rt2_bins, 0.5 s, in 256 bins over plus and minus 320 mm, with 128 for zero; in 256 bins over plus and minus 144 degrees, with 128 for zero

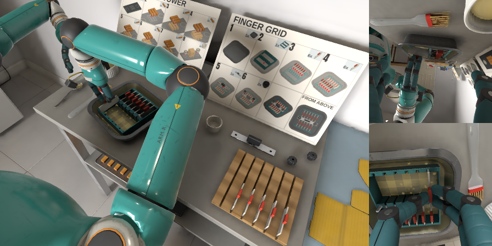R 491 46 79, 11 0 -99, 46 89 5, 1, tips 0 -10 145, 12 9 147, -12 8 147. L 604 165 123, -41 -77 -49, 90 -44 -5, 126, tips 0 75 146, 12 -73 146, -12 -73 146. Camera 68 -328 594, 61 15 -78, 29 -96 4

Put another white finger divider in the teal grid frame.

0 130 127 124 130 132 128 255 128 128 128 128 128 128 128 128 128 128 128 128 128 128 128 0 128 128 128 128 128 128 128 128 128
